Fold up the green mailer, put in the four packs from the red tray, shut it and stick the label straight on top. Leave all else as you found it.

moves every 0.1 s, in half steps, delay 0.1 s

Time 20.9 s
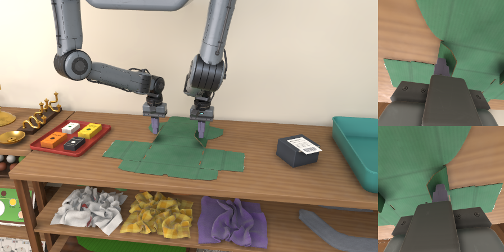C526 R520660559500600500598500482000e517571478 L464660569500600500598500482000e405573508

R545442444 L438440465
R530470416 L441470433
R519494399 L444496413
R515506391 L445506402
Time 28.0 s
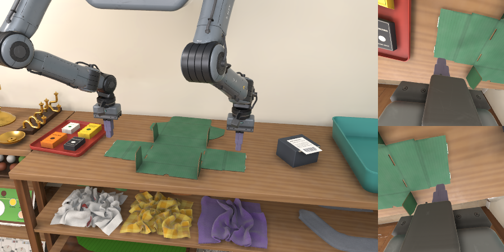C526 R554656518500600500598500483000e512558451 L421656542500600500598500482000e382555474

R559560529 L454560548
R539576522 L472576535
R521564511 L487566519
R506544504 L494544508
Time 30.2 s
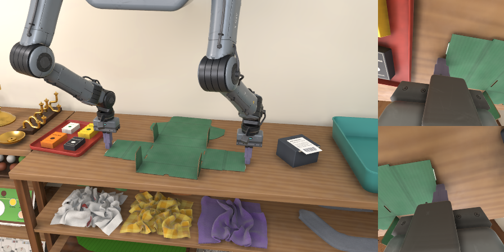C526 R561673524501600500598499481000e522565461 L419673551499600500598501482000e388564485

R488472503 L512470497
R480458503 L520456495
R470446505 L528444495
R460450508 L538448492
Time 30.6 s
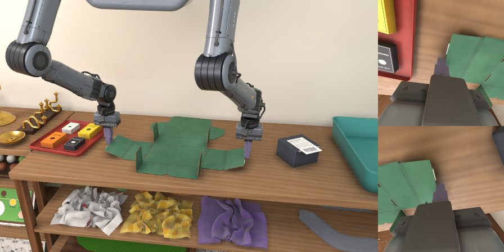C526 R558663524501600500598499481000e519563457 L422664550499600500598501482000e387562481

R454460508 L546458490
R446474511 L554472489
R444490511 L556488489
R458498508 L544498492500502498500
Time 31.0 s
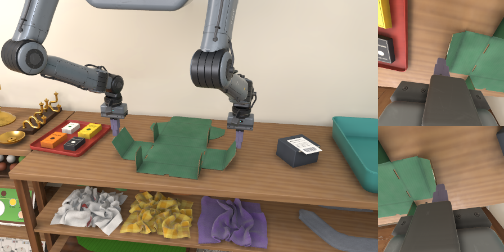C526 R548657526501600500598499482000e517560452 L432657548499600500598501482000e385562482

R480500503
R516508495 L482506503
R550514490 L450514508
R566514489 L434514511
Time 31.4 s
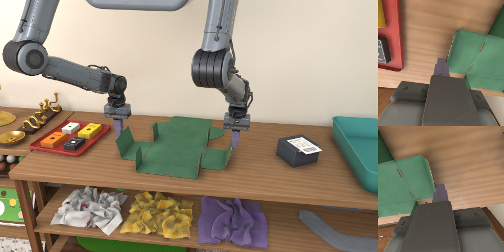C526 R551658525500600500598500482000e517561454 L429659549500600500598500481000e386561481

R562508489 L438506511
R538494492 L462484506
R512482497 L492462502500502500510
R498466500 L512450497502512502507
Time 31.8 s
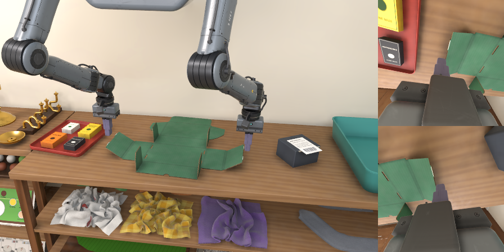C526 R559658524500600500598500482000e515562457 L421655550500600500598500481000e387559477

R490452496502500500510 L526450497504524504510
R473458485510500498508 L530468495504532504500
R459472474516502497511e477452439 L532486494506534504507
R450486466518500497500e485442429 L532494490506536504500
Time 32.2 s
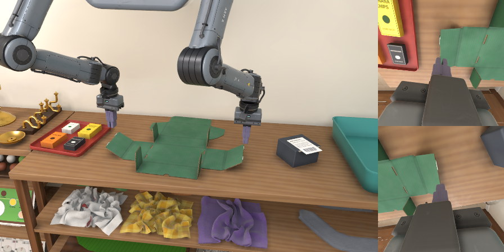C526 R554649521501600507598500481010e509556450 L427648549498600504592504460004e374557484

R446496465520500495507e491438430 L532496492506536504517
R444500465522500495500e483436439 L532496494506536504500
R446498465522500497512e483436447 L532496494504536504506
R446496465522500497500e492438450 L532496494504536504500
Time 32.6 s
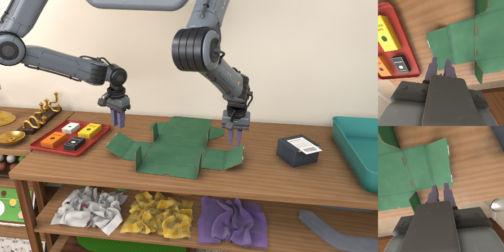C526 R542648513504597522598500481022e506542436 L434647548496599509577509436027e364558500

R450498466520500497500e512444451 L532496494506532502500
R469500479512500497500e544466460 L518496495504520502500
R490500492e573486469
R500500500502500500500e585496478
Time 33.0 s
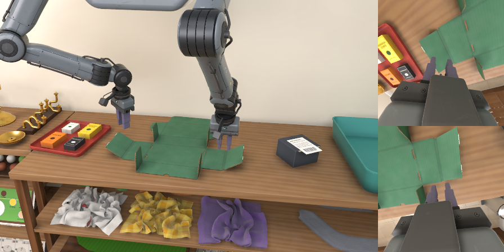C526 R535648508506595531598500481022e514534427 L438646547496599513565512425027e362558510

Re587498484
Re590500492
Re588502498
Re588502504
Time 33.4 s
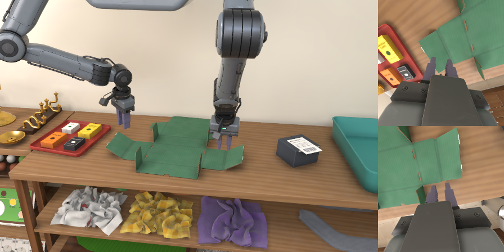C526 R535648508506595532598500481022e533534425 L438646547496599513566512425027e362558510

Re587502510
Re585502516
Re583504522
Re579504526
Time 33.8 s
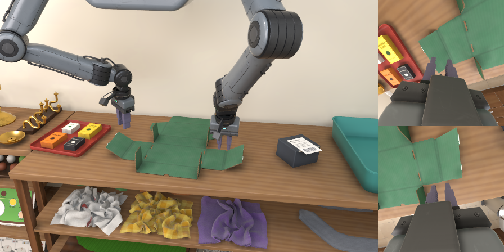C526 R535648508506595532598500481022e552534428 L438646547496599513566512425027e362558510

Re576504532
Re572504537
Re568506541
Re564506543
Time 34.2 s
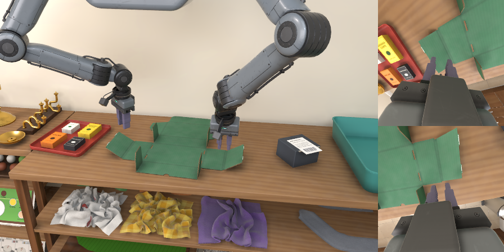C526 R535648508506595532598500481022e568535436 L438646547496599513566512425027e362558510

Re560506545
Re554506545
Re548506548
R488500495504500500506e532508537 L506500500500508500505
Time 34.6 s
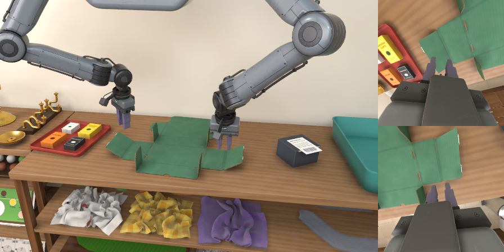C526 R535648508506595532598500481022e577536444 L438646547496599513566512425027e362558510

R467498480512500499500e492514504 L520498497502522502500
R450498466518500497511e459516476 L528496493506532504511
R444498463522500495500 L530494493506536504500
R448502466524500495514 L532496494506536504511
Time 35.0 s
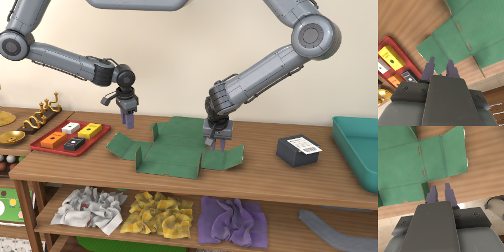C526 R526647502508590543598500481033e574540444 L444645546498599517548516414038e362559522

R455506470524500495500 L534496492506536504500
R463510478524500495500 L534496494504536504505
R467514482524500495500 L532496492504536506500
R471518483522500495500 L534494490506536504506
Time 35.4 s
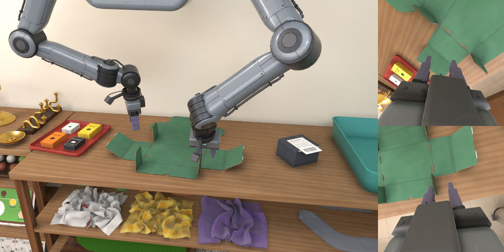C526 R517650497511580559598500481036e561544439 L451645544499598521522521405048e367561536

R477520489522500497500 L534494494506536504500
R482522493522500497500 L532496494504536504505
R484520491522500495500 L534494492504536504500
R486516493518500497500 L530496493504530504503
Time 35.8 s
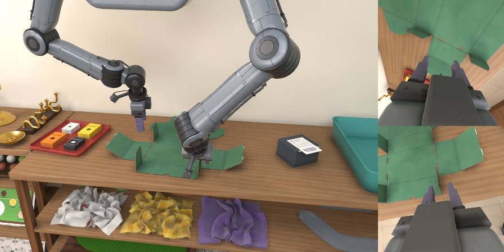C526 R513654494514569571598500481036e549548439 L458643543503597525494526404059e373561546

R490512496512500497500 L524496495504522502500
R496506498 L514498497502514502500
R496502498502500500500
L502500498500502500500
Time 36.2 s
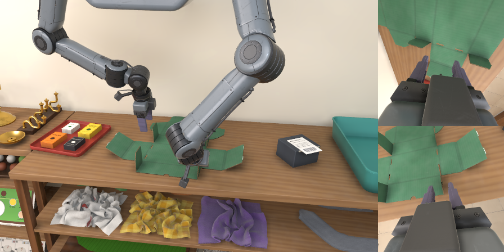C526 R511656494514564575598500482036e544550440 L461643542505596527483527405062e377561550

hold
hold
R505512514
R507524528
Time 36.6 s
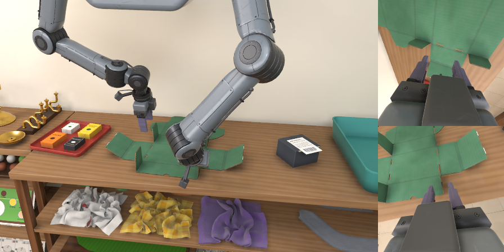C526 R511656494514564575598500482036e543550440 L462643542505596527482528406062e377561550

R508528536
R507526530
R505516518
hold
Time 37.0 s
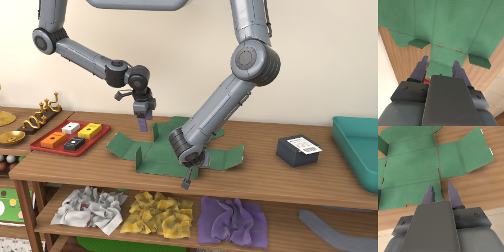C526 R513662501514564576598500482036e542554444 L461643542505596527482528406062e377561550

hold
R500500498500500500464
R500500500
hold
hold
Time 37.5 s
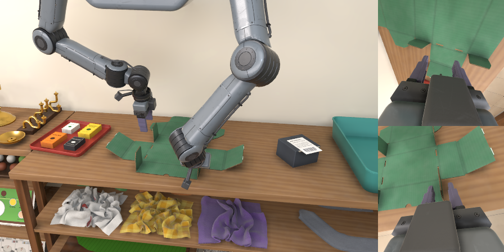C526 R513662501514564575598500482036e542554444 L461643542505596527482528406062e377561550

hold
hold
hold
hold
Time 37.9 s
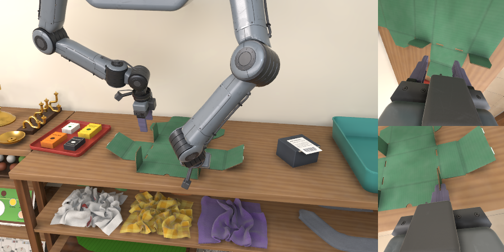C526 R513662501514564575598500482002e542554444 L461643542505596527482528406062e377561550

R500498500498500500500
R500496504490500502500
R502494508482500503500
R505490512474500505500
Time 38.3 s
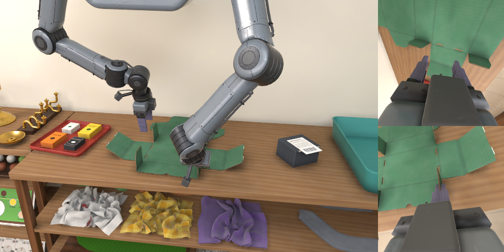C526 R513661502514570571598500481002e546553443 L461643542505596527482528406062e377561550

R503488514468500508500e558486503
R503488518464500508500
R503490520462500506500
R503492520462500508500
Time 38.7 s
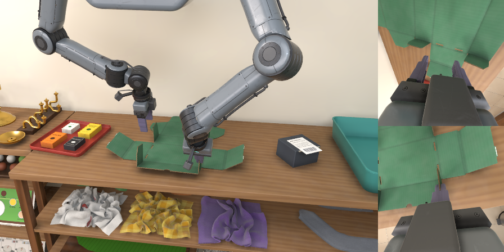C526 R514659505510584554598500481002e555551444 L462643542505596527482528406062e377561550

R503494518462500508500
R503494518462500508500
R503496520462500508500
R505498522462500508500
